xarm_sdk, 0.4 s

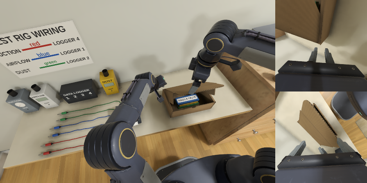R 439 -94 248, 13 -1 -99, -74 67 -11, 110. L 566 5 101, 33 -49 -81, 11 87 -48, 25. Base. Camera 160 212 692, 58 -11 -81, -31 -94 -10
right.set_servo_cartesian([438.9, -94.0, 247.8, -173.8, 4.5, -131.6])
right.set_gripper_position(849)
left.set_servo_cartesian([565.6, 5.0, 100.5, -149.5, 19.6, -175.8])
left.set_gripper_position(193)
base.move(0.0, 0.0, 0.0)

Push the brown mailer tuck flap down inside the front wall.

right.set_servo_cartesian([439.4, -93.9, 247.1, -173.6, 4.5, -131.6])
left.set_servo_cartesian([590.3, -46.4, 72.6, -139.8, 6.1, -182.6])
base.move(0.1, 0.1, 0.0)
